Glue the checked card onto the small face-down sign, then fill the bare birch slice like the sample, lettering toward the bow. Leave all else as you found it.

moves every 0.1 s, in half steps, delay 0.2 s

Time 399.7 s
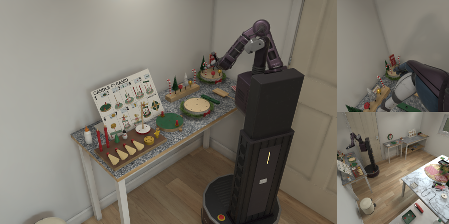C534 R564714695434558547557500582081t513490603i518589604m503590605r489590602l476588586e626643661

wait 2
Ri501500500r500491501l500498501
Rm501500500r500464495l502480506
Ri502500500m502500500r502446473l505455497
Rr502455456l506448474
Rl504466460
Rr501496480l502488467
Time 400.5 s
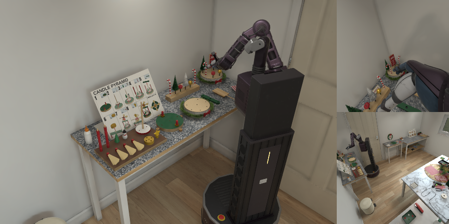C534 R564714695434558547557500582081t513490603i519589604m504590605r489555597l478567591e626643661

Rl500499486
Rr500500496l500500496
Rr500501496l500500498 B499502500
B497506500
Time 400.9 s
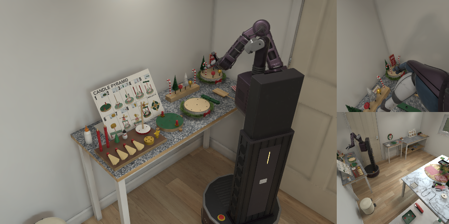C534 R564714695434558547557500582081t513489603i520589604m505590605r492533559l482532552e626643661

R498500498 B494511500
B491517500
B488523501
B486529501
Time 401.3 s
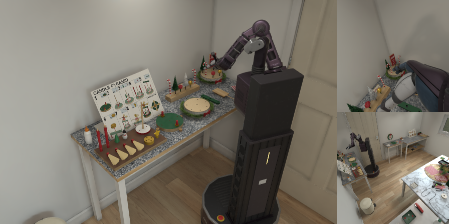C534 R563714693433558547557500582081t513489603i520589604m505590605r492534556l482532550e624643659

B483534501
B481539500
B478543501
B476548501
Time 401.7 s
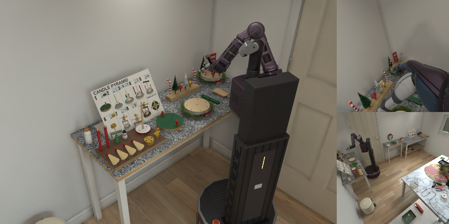C534 R553714684433558546557500582081t513489603i520589604m505590605r492534555l482532550e614643650

B474552501
B473554501
B471557501
B469561501
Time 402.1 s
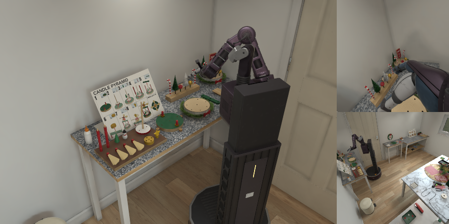C534 R537714667433558546557500582081t513489603i520589604m505590605r492534555l482532550e599643634

B468563501
B467565501
B467566501
B467566501
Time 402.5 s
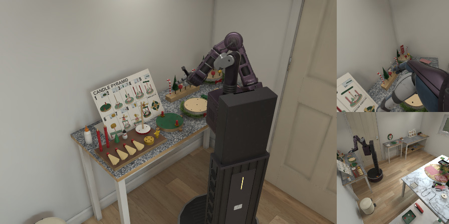C534 R517714647433558546557500582081t513489603i520589604m505590605r492534555l482532550e579643614

B467566501
B466567501
B467565502
B467565502
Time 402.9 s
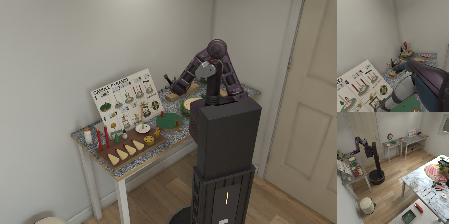C534 R492714621433558546557500582081t513489603i520589604m505590605r492534555l482532550e551643585

B469561501
B470560501
B472556501
B473554501
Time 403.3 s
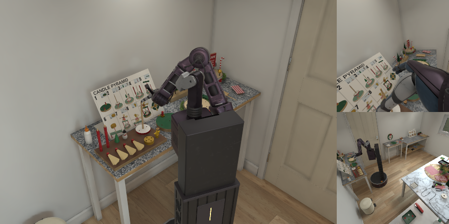C534 R473714601433558546556500583081t513489603i520589604m505590605r492534555l482532550e535643568

B475550501
B477546501
B479541501
B481537500
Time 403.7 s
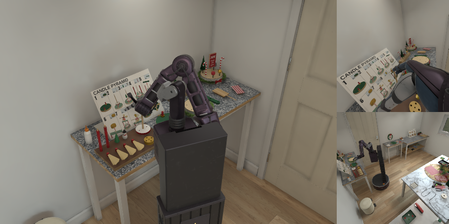C534 R452714580433558546556500583081t513489603i520589604m505590605r492534555l482532550e513643546

B484531500
B487526501
B490520501
B493515500
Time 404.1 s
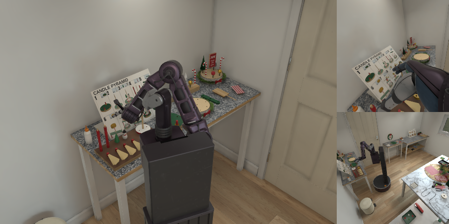C534 R441714567433558545556500583081t513489603i520589604m505590605r492534555l482532550e502643535

B495509500
hold
B499506500
B497514500
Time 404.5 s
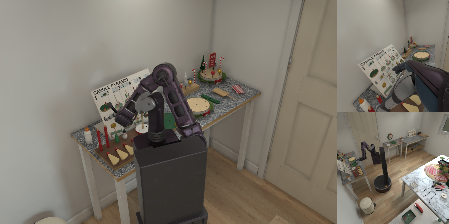C534 R436714563433558545556500583081t513489603i520589604m505590605r492534555l482532550e499643531

B494525500
B492534501
B490543501
B488550501
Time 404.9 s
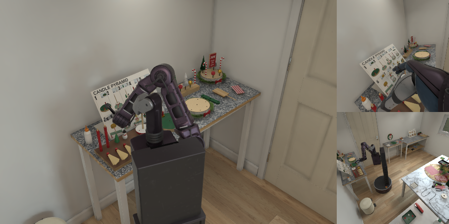C534 R431714560432558545556500583081t513489603i520589604m505590605r492534555l482532550e490643526

B487556501
B486561501
B485564501
B485567501
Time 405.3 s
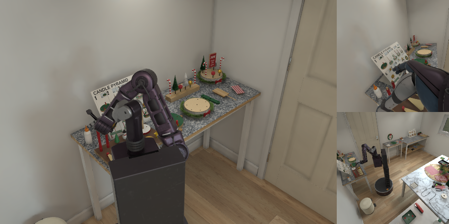C534 R414714549432558545555500583081t513489603i520589604m505590605r492534555l482532550e476643516

B485568501
B484567501
B484566501
B486561501
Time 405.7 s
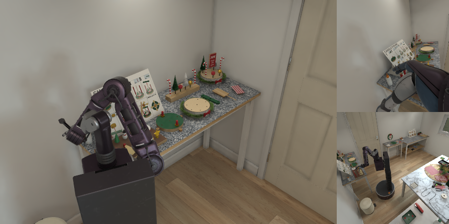C534 R389714532432558545555500583081t513489603i520589604m505590605r492534555l482532550e452643501

B487557501
B489550501
B490543501
B492535500
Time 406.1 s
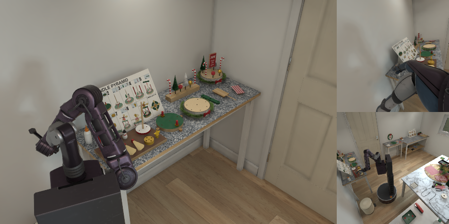C534 R363714515432558545555500584081t513489603i520589604m505590605r492534555l482532550e424643483

B494526500
B496516500
hold
hold
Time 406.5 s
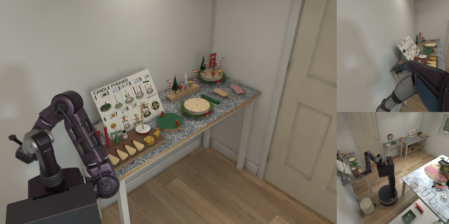C534 R351714507432558545555500584081t513489603i520589604m505590605r492534555l482532550e414643476

hold
hold
hold
hold
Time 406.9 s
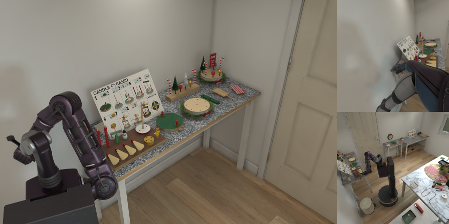C534 R352714508432558545555500584081t513489603i520589604m505590605r492534555l482532550e414643476

hold
hold
R498500502
R493500509498502502500
R484500528495504505500e502514533
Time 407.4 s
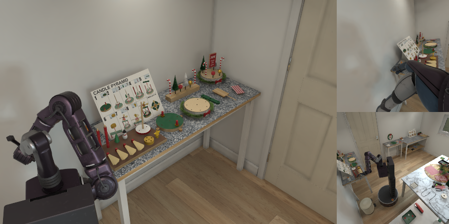C534 R351714507432558545555500584081t513489603i520589604m505590605r492534555l482532550e414643476

R475500553492508511500e504528557
R471506581490512515500e505544579
R475518610490516515500e508558592
R489532636490522513500e510576600
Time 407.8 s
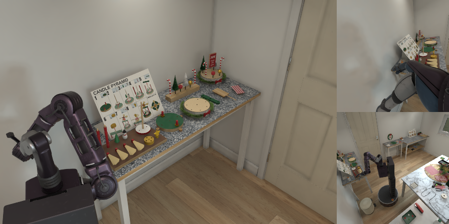C534 R349713513431557545557504582081t513489603i520589604m505590605r492534555l482532550e414646482

R510554661491530509500e516594605
R538580677491536505500e520610604
R568604679494540497500e525620594
R596624669495542489500e529630583
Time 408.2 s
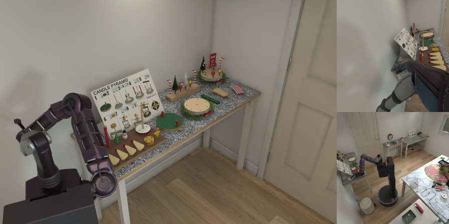C534 R347722543435555552570517570081t513489603i520589604m505590605r492534555l482532550e417666506

R619636650498540484500e531630567
R629636621499536480500e532618549
R629624592499532478500e532606535
R612600564499526480500e525584522
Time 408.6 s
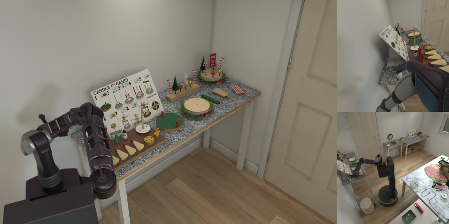C534 R368746576455561565587513548081t513489603i520589604m505590605r492534555l482532550e424690520

R586572538500518484500e516558512
R552542519500510488500e511534506
R520516505501504494500
hold
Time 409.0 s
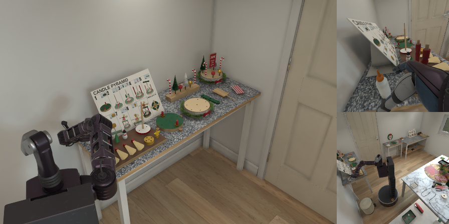C534 R387764588473566570594502534081t513489603i520589604m505590605r492534555l482532550e427702523

R498498498
hold
hold
hold
hold
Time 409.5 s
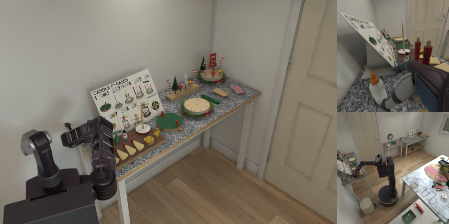C534 R390767589476567570595500532081t513489603i520589604m505590605r492534555l482532550e428704523

R499496496
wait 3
Rt500506501i500492501m500493500
Rt500512501i500486501m500488500
R498498498500502500500t500512501m500488500
Rt500505500i500496500m500495500
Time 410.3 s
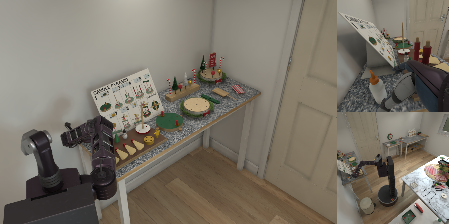C534 R390766588476567570595500532081t513490604i520587605m505588605r492534555l482532550e428704523

Rt500504500i500498500m500495500
Rt500509500i500495500m500496500l500501499
Rt500503500i500498500m500497500l500501500
Rt500513500i500494500m500494500r500500499l500500499
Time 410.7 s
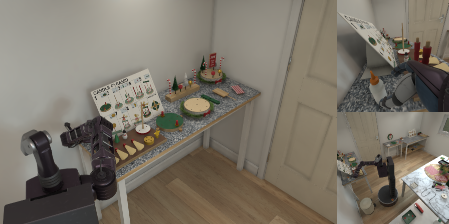C534 R390766588477567571595500531062t513502604i520576605m505576605r492534555l482532550e428704523

Rt500498500i500502500m500501500r500499500l501500500
Rt500497500m500501500r500500501
Rr500500501
hold
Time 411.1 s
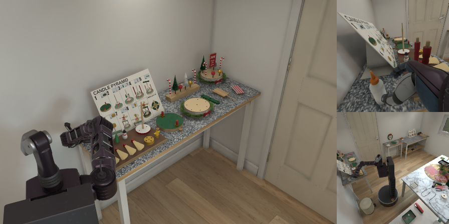C534 R390766588477567571595500531051t513509605i520572605m505573605r492534555l482533549e428704523

hold
R497502504
R495508509
R489516519500498500500
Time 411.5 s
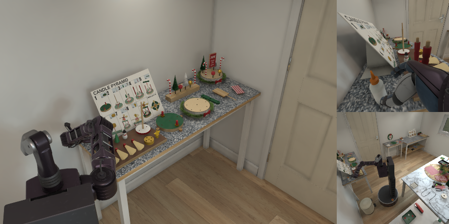C534 R390766589477567571595500531058t513505605i520575605m505574605r492534556l483533550e427704523

R486520526
R486522526
R489522525
R491522521
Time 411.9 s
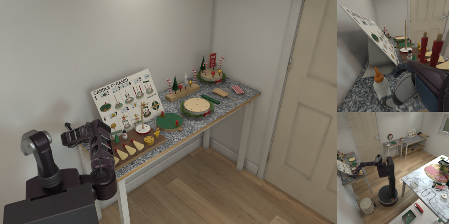C534 R388770594476567570595500532058t513504605i520575605m505575605r492534556l483533550e423709522

R491520519e485540492
R494514515e489536494
R497510510
R497504504
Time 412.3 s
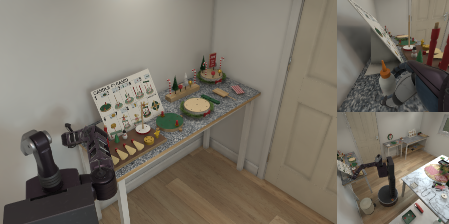C534 R386775598476567570595500532058t513504605i520575605m505575605r492534556l483533550e420717521

hold
R498498498
Rt500505500i500495500m500495500
hold
Rm500495500
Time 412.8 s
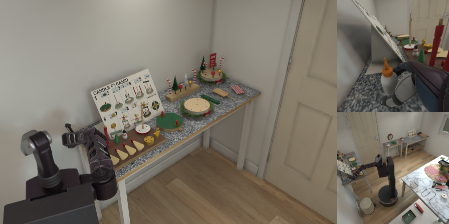C534 R386775599476567570595500532058t513505605i520575605m505574605r492534556l483533550e419718520

Rt500504500i500495500m500495500
Rt500504500i500495500m500495500
Rt500504500i500495500m500495500
Rt500504500i500495500m500495500
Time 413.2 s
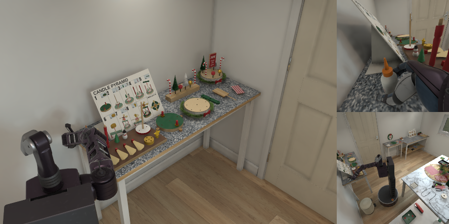C534 R386775599476567570595500532046t513510605i520568605m505568605r492534556l483533550e419718520

Rt500504500i500495500m500495500
Rt500504500i500495500m500495500
Rt500504500i500495500m500495500
Rt500499500i500495500m500500499
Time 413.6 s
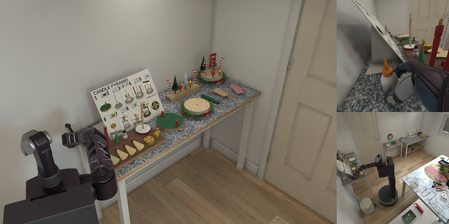C534 R386775599476567570595500532036t513514605i520562605m505562606r492534556l483533550e419718520

Rt500504499i500498499m500498499
Rt500512498i500496499m500495498r500500498l500500499
Rt501520496i499493498m500491498l500500498
Rt502521495i499491498m500490497r500500497
Rt502521495i499490498m500489497l500500498
Rr500500498l500500498
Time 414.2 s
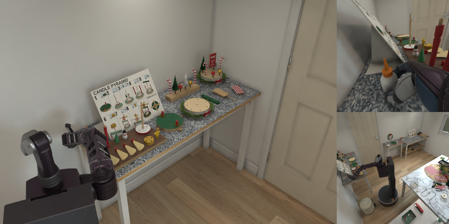C534 R386775599476567570595500532032t513516604i520559605m505561605r492534554l482533548e419718520

Rr500500498
Rr500500498l501501498
hold
R498492498r500500498l500501498
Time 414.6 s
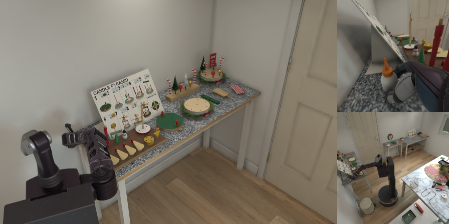C534 R386775599476567570595500532031t513516604i520559605m506560605r492534551l482534546e419718520

R498484498
R500468498
R498450498r500501498l500501498
R495440491497498504500
R490442483493494507500
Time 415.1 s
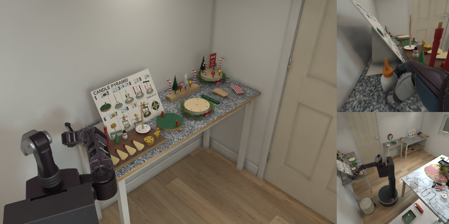C534 R386773599476567570595500532031t513516604i520559605m506560605r492534550l482534544e420716521

R488456470486488510500
R481474459482482514500r499501499
R475486446479478517500
R473492436477476519500
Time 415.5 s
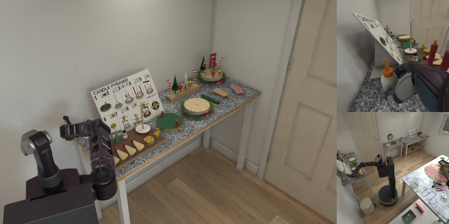C534 R384762595469570564593507537031t513516604i520559605m506560605r492534548l482535543e428704523

R474490426477474521500
R475486420477474521500
R476480414477474521500
R476476408477474521500
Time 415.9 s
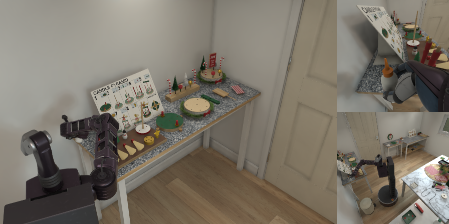C534 R379760584452572549585523548031t513516604i520559605m506560605r491535547l482535543e436700524

R479472402479474521500
R484470397479472519500
R488466393481472520500
R492464394481472520500e552478489
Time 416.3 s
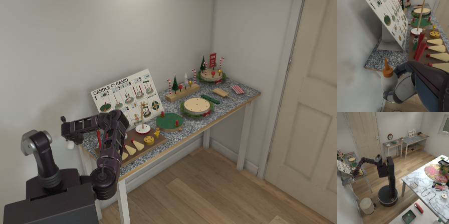C534 R374756566435570529571542557031t513516604i520559605m506560605r491535547l482535543e447696523

R495464392481474518500e550482489
R499464391481474518500e546488488
R504466396484476516500e546492488
R507468402486476514500e542492488
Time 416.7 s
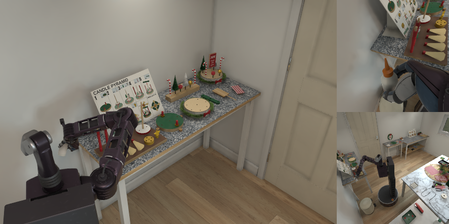C534 R372748541422562505551559562031t513516604i520559605m506560605r491535547l482535543e459691521

R507474420490480511500
R504482442493486507500
R503490466495492503500
hold
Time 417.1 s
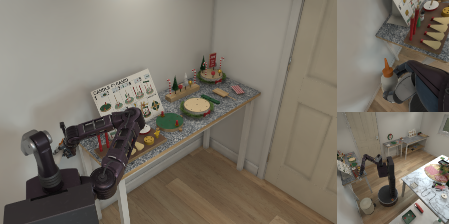C534 R373742523417554488536568564031t513516604i520559605m506560605r491535547l482535543e466690519

R499498496
Rt503520495m499489496r500501500
hold
hold
